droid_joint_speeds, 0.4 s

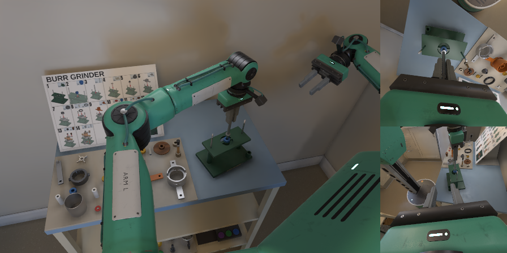R joints 92 47 -83 53 -31 107 -92, 665 -346 303, -31 82 -47, 93 36 1, 36. L joints 98 3 -89 69 96 -94 86, 643 -79 215, 1 1 -100, -35 94 0, 9. Torso joints 586. Base. Camera 26 197 841, 69 -15 -71, -18 -98 3

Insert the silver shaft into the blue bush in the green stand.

[0.00, 0.00, 0.00, 0.00, 0.00, 0.00, 0.00, 0.67, -0.03, 0.00, -0.01, 0.02, -0.03, 0.03, 0.01, 1.00, 0.000, 0.000, 0.000, 0.000]
